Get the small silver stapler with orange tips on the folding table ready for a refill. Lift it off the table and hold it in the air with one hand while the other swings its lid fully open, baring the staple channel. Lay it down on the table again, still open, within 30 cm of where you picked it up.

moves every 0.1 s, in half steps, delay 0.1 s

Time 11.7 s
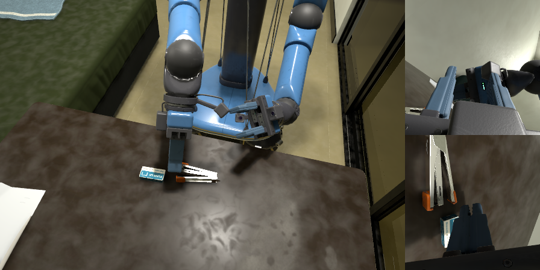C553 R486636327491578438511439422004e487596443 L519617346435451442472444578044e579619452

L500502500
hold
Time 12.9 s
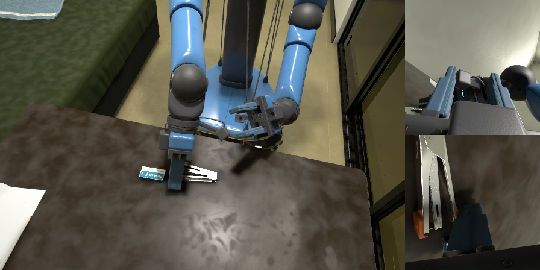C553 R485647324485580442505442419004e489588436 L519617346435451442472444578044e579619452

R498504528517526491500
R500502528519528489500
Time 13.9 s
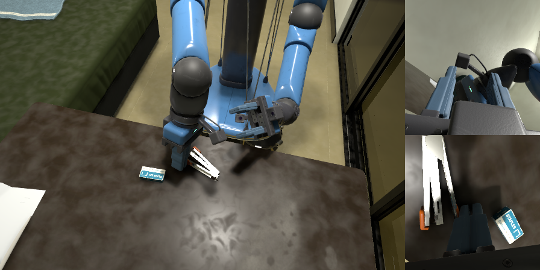C553 R488648338489596476446473420004e489581432 L519617346435451442472444578044e579619452

R512494521507526483500
R509486517505522486509
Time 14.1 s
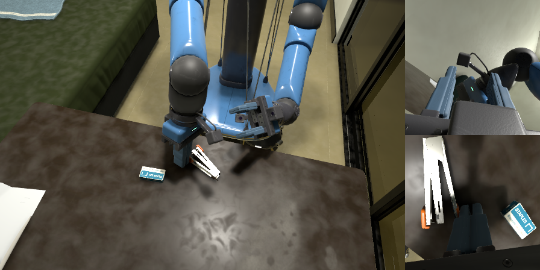C553 R489648341493598479436479426004e489582432 L519617346435451442472444578044e579619452

R505472512505514488500
R499462512507506489500
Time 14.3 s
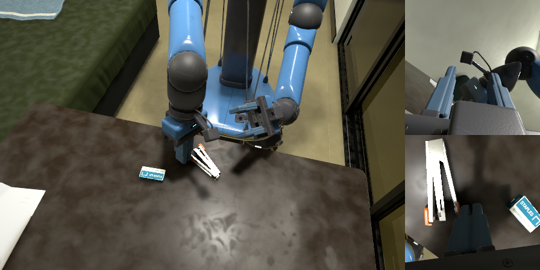C553 R490645342496598481431484429004e488583433 L519617346435451442472444578044e579619452

R501458518513502487500
R506464526517500485500
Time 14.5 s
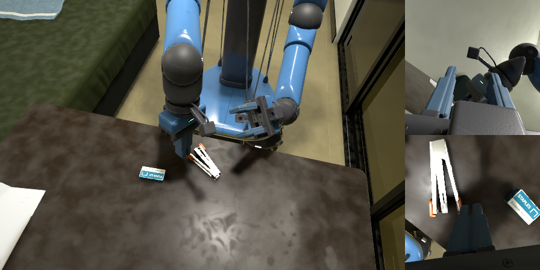C553 R490641344500599486430490429013e487582432 L519617346435451442472444578044e579619452

R506476524513498487500
R503486516507498491500
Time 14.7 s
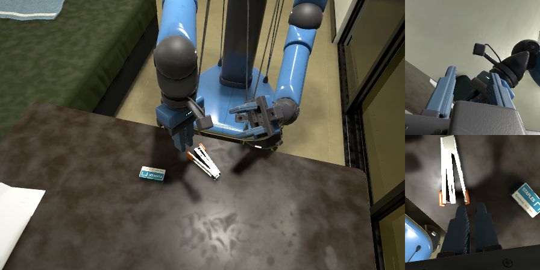C553 R490638346506599491430497429013e486581432 L519617346435451442472444578044e579619452

R501494508
R500498502502500500500
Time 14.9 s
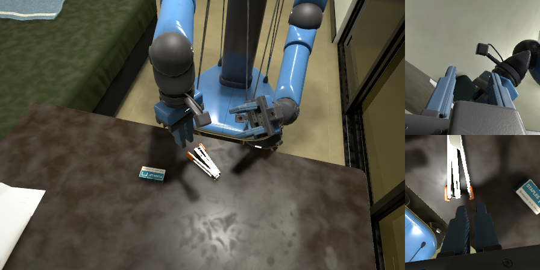C553 R490637347507599492430500428013e485581432 L519617346435451442472444578044e579619452

hold
hold
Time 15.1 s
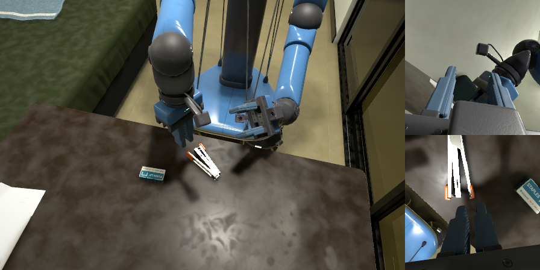C553 R490637347507599493430500428013e485581432 L519617346435451442472444578044e579619452

R500506502
R500516502
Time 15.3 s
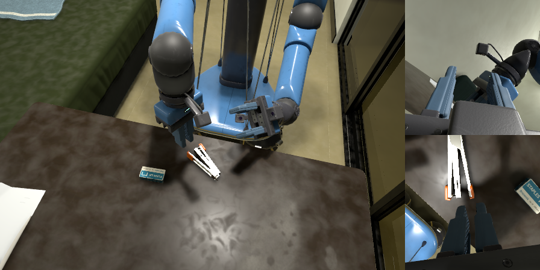C553 R490638348507599493430500428013e485581432 L519617346435451442472444578044e579619452

R498530500500498498500
R498538500
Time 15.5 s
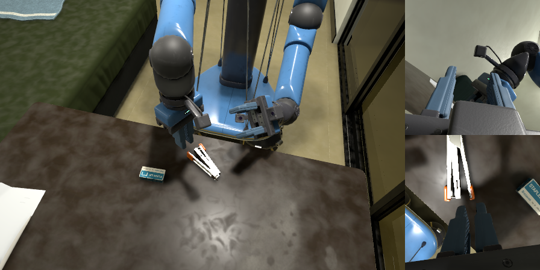C553 R490641348508599493431500428013e485581432 L519617346435451442472444578044e579619452

R498536498498498498500
R502530496
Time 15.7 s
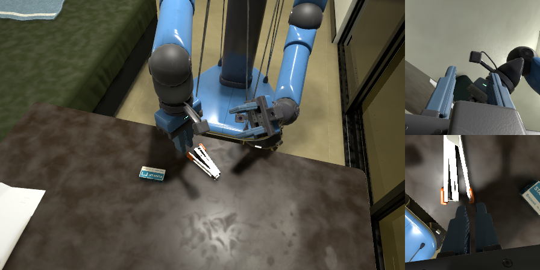C553 R490646347509599492431500427013e485581432 L519617346435451442472444578044e579619452

R506522496
R508514495
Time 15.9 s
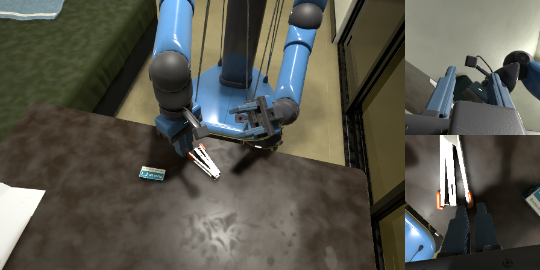C553 R491648347509599492431500427013e485579431 L519617346435451442472444578044e579619452

R504508496
R502504496
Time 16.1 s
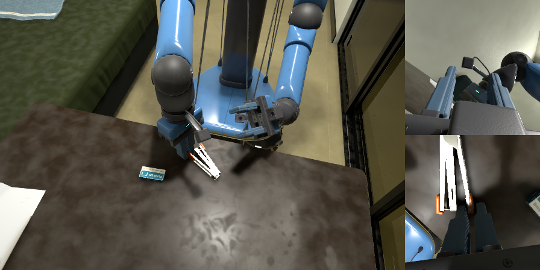C553 R491649346508599492431500427013e485578430 L519617346435451442472444578044e579619452

hold
hold
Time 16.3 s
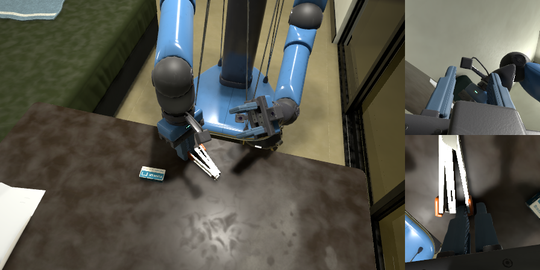C553 R491649346509599492431500427013e485577429 L519617346435451442472444578044e579619452

hold
R500500502500500500487
hold
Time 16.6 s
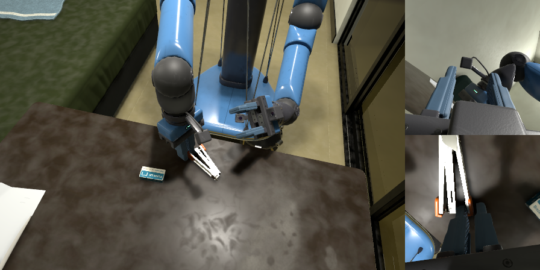C553 R491649346509599492431500427013e485577430 L519617346435451442472444578044e579619452

hold
hold
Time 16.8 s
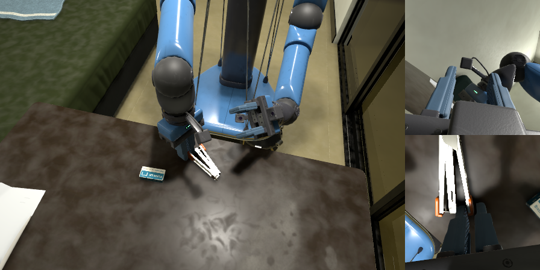C553 R491649346509599492431500427007e485577430 L519617346435451442472444578044e579619452

hold
hold
R500492500
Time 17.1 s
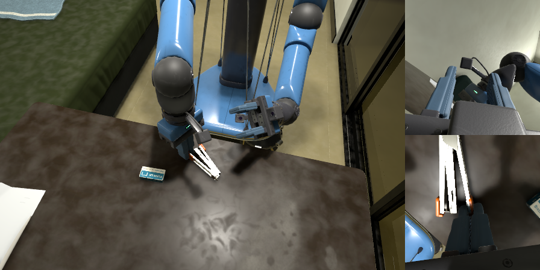C553 R491649346509599492431500427006e485578430 L519617346435451442472444578044e579619452

R500482498
R504474494496500498500
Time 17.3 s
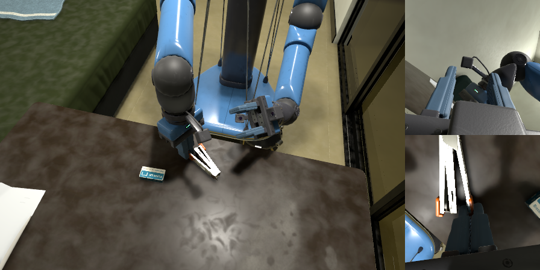C553 R491648346508599492431500427006e485578430 L519617346435451442472444578044e579619452

R505468488490500495500
R510472475481498491500
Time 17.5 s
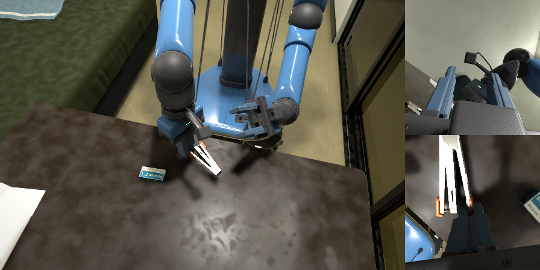C553 R492643344511598486431498427006e485580431 L519617346435451442472444578044e579619452

R514478465475498488500
R515480461469500486500
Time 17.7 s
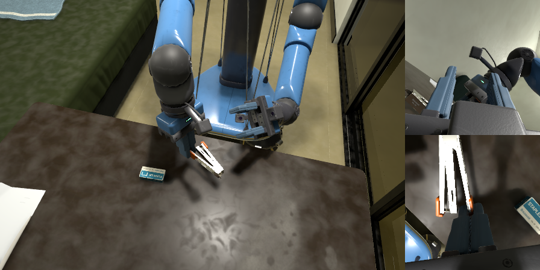C553 R494641340516596477432494427006e485583433 L519617346435451442472444578044e579619452

R513476461467500484500
R514472465467500484500
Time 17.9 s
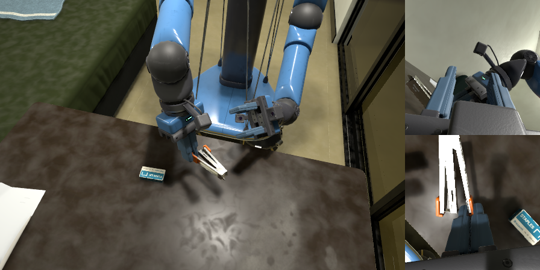C553 R495639336520593468431490428006e484587435 L519617345435451442472444578044e579619452

R512468467465500486500
R510464471465502486500
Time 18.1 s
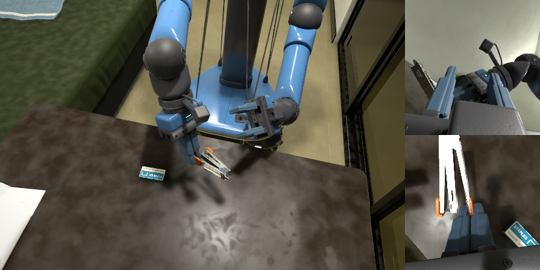C553 R497635332526585453430483431006e483591438 L519617346435451442472444578044e579619452

R508458475465502486500
R507452479465502486500 L500500496498498500500
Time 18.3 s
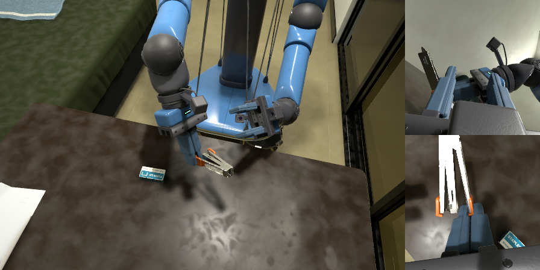C553 R497632330528579445429479433006e483595442 L519617346435451442472444578044e579619452

R507448483465502486500 L497500490496498498500
R505444490467502486500 L491494481
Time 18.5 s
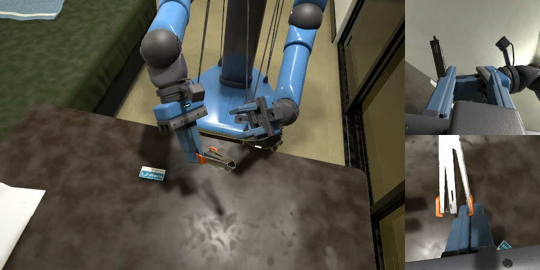C553 R498626328532569435427474437006e482598445 L519617345435450442471446579044e579619450

R502440494467502486500 L484486473498500498500
R500440498467502486500 L476480472
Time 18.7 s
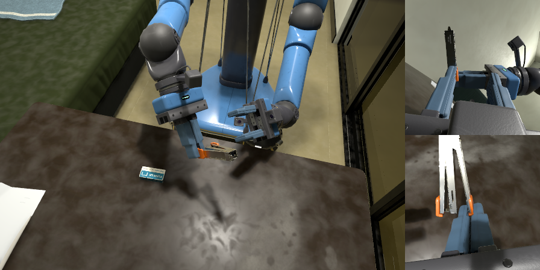C553 R498619327534559427425470441006e481602448 L517616342435450442471447579044e577617447

R498444502471502488500 L472478476
R498458504479502491500 L479484483
